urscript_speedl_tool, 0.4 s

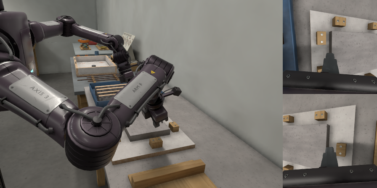R 68 398 693, 14 89 43, 43 34 -84, 0. L -32 403 1006, 32 91 -25, 23 -33 -91, 0. Base. Camera 490, 1 37 93, 100 -2 0

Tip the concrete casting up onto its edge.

speedl(in_tool([0.018, -0.024, 0.024, -0.02, -0.10, 0.09]), a=5) # right
rq_move(252) # right
speedl(in_tool([-0.001, -0.001, 0.001, 0.00, 0.00, 0.00]), a=5) # left
rq_move(255) # left
set_base([0.000, 0.000, 0.000])
